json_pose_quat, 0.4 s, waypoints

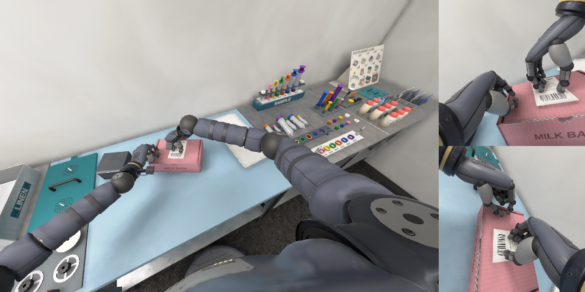R 611 22 954, 0 -1 -100, 74 67 -1, 27, tips 15 27 124, 21 67 125, 4 69 126, -12 67 122, -28 69 109. L 628 114 952, 48 -44 -76, -84 3 -55, 0, tips 18 -40 122, 15 -61 126, 6 -44 74, -10 -40 66, -22 -39 60. Base. Head -19 50. Camera 119 -26 1509, 61 -21 -76, -33 -94 0
{"right": {"position": [0.611, 0.022, 0.954], "rotation": [0.003, 0.406, 0.914, -0.005], "gripper": 0.027, "thumb": [0.015, 0.027, 0.124], "index": [0.021, 0.067, 0.125], "middle": [0.004, 0.069, 0.126], "ring": [-0.012, 0.067, 0.122], "little": [-0.028, 0.069, 0.109]}, "left": {"position": [0.628, 0.114, 0.952], "rotation": [0.042, -0.604, 0.718, -0.344], "gripper": 0.000, "thumb": [0.018, -0.040, 0.122], "index": [0.015, -0.061, 0.126], "middle": [0.006, -0.044, 0.074], "ring": [-0.010, -0.040, 0.066], "little": [-0.022, -0.039, 0.060]}, "base": [0.000, 0.000, 0.000], "head": [-0.335, 0.866]}

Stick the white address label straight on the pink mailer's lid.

{"right": {"position": [0.577, 0.021, 0.946], "rotation": [-0.003, 0.405, 0.914, -0.012], "gripper": 0.026, "middle": [0.004, 0.069, 0.127]}, "left": {"position": [0.630, 0.114, 0.941], "rotation": [0.041, -0.606, 0.718, -0.341], "gripper": 0.019, "thumb": [0.011, -0.018, 0.126], "index": [0.015, -0.062, 0.126], "middle": [0.006, -0.044, 0.073], "little": [-0.021, -0.039, 0.060]}, "head": [-0.333, 0.866]}
